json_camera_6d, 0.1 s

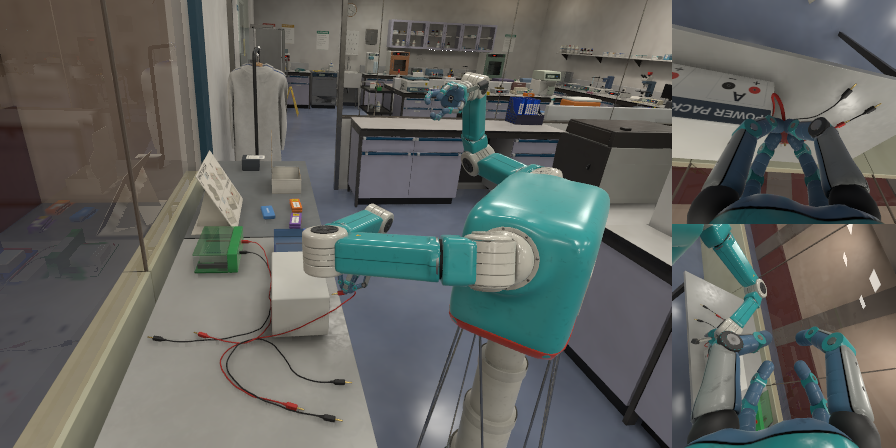R 277 -324 1145, -67 46 -58, -72 -56 40, 39, tips 0 -27 123, 26 0 123, 0 26 123, -26 0 123. L 34 180 1165, -35 90 27, 86 42 -28, 7, tips 0 7 121, 7 0 122, 0 -13 123, -14 0 123. Base. Camera 813, 5 -91 -41
{"right": {"position": [0.277, -0.324, 1.145], "rotation": [0.147, -0.687, -0.711, -0.725, -0.564, 0.396], "gripper": 0.039, "thumb": [0.000, -0.027, 0.123], "index": [0.026, 0.000, 0.123], "middle": [0.000, 0.026, 0.123], "ring": [-0.026, 0.000, 0.123]}, "left": {"position": [0.034, 0.180, 1.165], "rotation": [0.369, -0.137, 0.919, 0.861, 0.422, -0.283], "gripper": 0.007, "thumb": [0.000, 0.007, 0.121], "index": [0.007, 0.000, 0.122], "middle": [0.000, -0.013, 0.123], "ring": [-0.014, 0.000, 0.123]}, "base": [0.000, 0.000, 0.000]}

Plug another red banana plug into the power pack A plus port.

{"right": {"position": [0.277, -0.324, 1.145], "rotation": [0.147, -0.687, -0.712, -0.724, -0.565, 0.395], "gripper": 0.040, "thumb": [0.000, -0.027, 0.123], "index": [0.027, 0.000, 0.123], "middle": [0.000, 0.027, 0.123], "ring": [-0.027, 0.000, 0.123]}, "left": {"position": [0.050, 0.176, 1.181], "rotation": [0.528, -0.098, 0.844, 0.767, 0.481, -0.424], "gripper": 0.000, "thumb": [0.000, -0.006, 0.113], "index": [-0.014, 0.000, 0.107], "middle": [0.000, 0.010, 0.108], "ring": [0.010, 0.000, 0.108]}, "base": [0.000, 0.000, 0.000]}
